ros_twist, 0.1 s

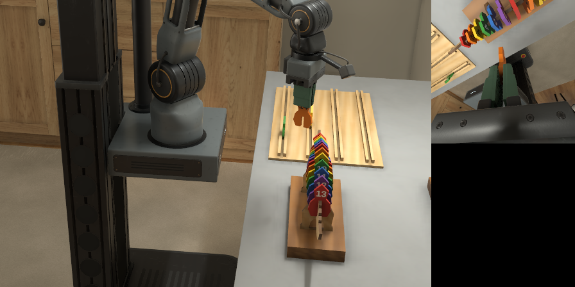R 376 -234 265, 0 1 -100, -41 -91 -1, 6. Base. Camera 299 -1675 888, -7 89 -46, 100 9 2

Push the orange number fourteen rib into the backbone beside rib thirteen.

twist: {linear: {x: 0.004, y: -0.194, z: 0.021}, angular: {x: -0.01, y: 0.02, z: 0.38}}
gripper: {position: 0.000}
cmd_vel: {linear: {x: 0.000, y: 0.000}, angular: {z: 0.00}}
